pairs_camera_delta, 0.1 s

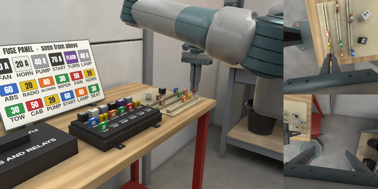R 451 -313 1165, 0 95 30, 65 -23 72, 128. L 240 -26 1044, -1 95 31, -78 -20 60, 7. Base. Camera 1212, 1 -95 -31

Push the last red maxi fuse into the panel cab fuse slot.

R: position x=+0 y=+0 z=+0 rotation rx=+0.0 ry=+0.0 rz=-0.1 | L: position x=-27 y=-28 z=-41 rotation rx=-0.1 ry=+0.0 rz=+0.0 grip=-7 | base forward=+0 left=+0 turn_left=+0.0
